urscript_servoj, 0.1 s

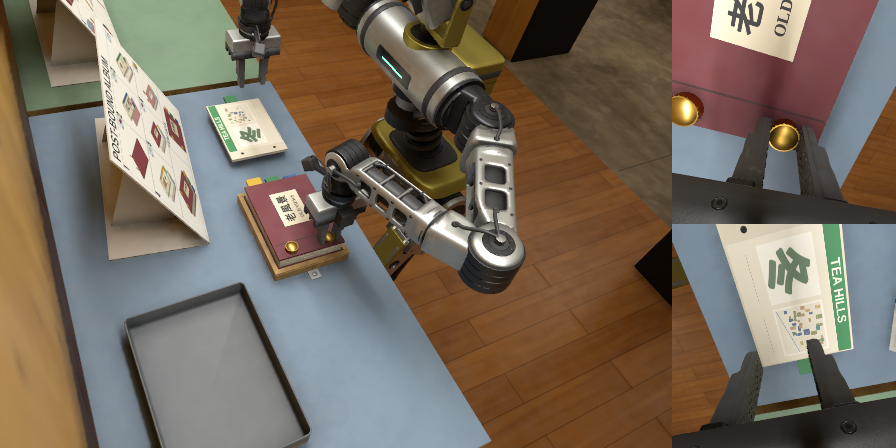R joints 113 69 -103 135 -78 90 -21, 307 -239 141, 0 0 -100, 100 -6 0, 40. L joints 88 56 -93 132 86 -87 165, 323 184 69, 0 -1 -100, -100 1 0, 23. Torso joints 387. Base. Camera 759 708 906, -42 -49 -76, -86 49 16
servoj([1.9680, 1.1984, -1.7982, 2.3499, -1.3667, 1.5718, -0.3749]) # right
rq_move(163) # right
servoj([1.5376, 0.9837, -1.6236, 2.2983, 1.5057, -1.5176, 2.8809]) # left
rq_move(201) # left
set_torso([0.387])
set_base([0.000, 0.000, 0.0000])

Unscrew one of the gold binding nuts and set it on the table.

servoj([1.9678, 1.1973, -1.7982, 2.3498, -1.3666, 1.5718, -0.3741]) # right
servoj([1.5368, 0.9876, -1.6228, 2.2982, 1.5052, -1.5185, 2.8844]) # left
rq_move(218) # left
set_base([0.000, 0.000, 0.0001])
